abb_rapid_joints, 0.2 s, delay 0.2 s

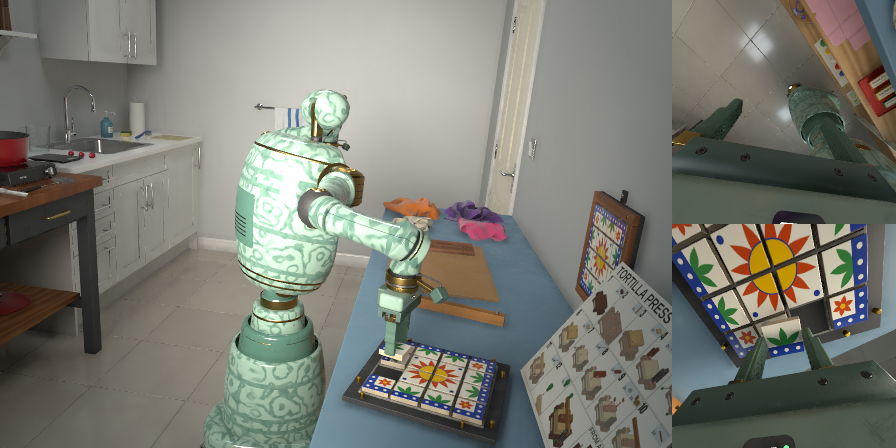R joints 99 134 -90 62 -122 109 -52, -44 -767 63, 0 1 -100, -82 -57 -1, 49. L joints 118 86 -80 138 160 -134 105, 320 340 166, 0 0 -100, 0 -100 0, 110. Torso joints 248. Base. Camera -612 -1573 569, 44 86 -26, 90 -44 7
T_ROB_R: MoveAbsJ [99.1,134.5,-90.2,62.4,-122.1,108.6,-51.8], vmax, fine, tool0;
T_ROB_R: g_MoveTo 48.9;
T_ROB_L: MoveAbsJ [117.9,85.6,-80.4,138.3,160.3,-134.2,105.5], vmax, fine, tool0;
T_ROB_L: g_MoveTo 110.0;
Set_torso [248.2];
Set_base [0.0,0.0,0.0];

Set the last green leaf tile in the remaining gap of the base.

T_ROB_R: MoveAbsJ [99.1,128.8,-93.1,45.9,-118.9,106.0,-67.5], vmax, fine, tool0;
T_ROB_R: g_MoveTo 39.1;
T_ROB_L: MoveAbsJ [117.9,85.6,-80.4,138.2,160.3,-134.2,105.5], vmax, fine, tool0;
Set_base [0.1,0.0,0.0];
